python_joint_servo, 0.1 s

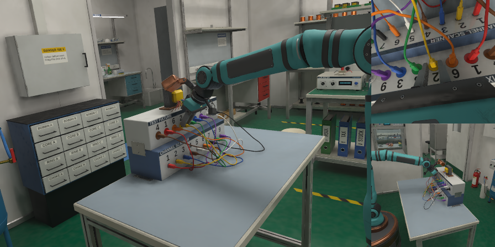R joints 3 -1 103 9 42 -15, 776 -12 174, 58 7 -81, -13 99 0, 24. Camera -41 804 481, 68 -68 -26, -72 -69 -9
arm.servo_j([0.048, -0.012, 1.806, 0.153, 0.732, -0.257])
arm.gripper.move(0.024)

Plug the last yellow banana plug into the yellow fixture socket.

arm.servo_j([0.050, -0.034, 1.794, 0.149, 0.759, -0.254])
arm.gripper.move(0.064)
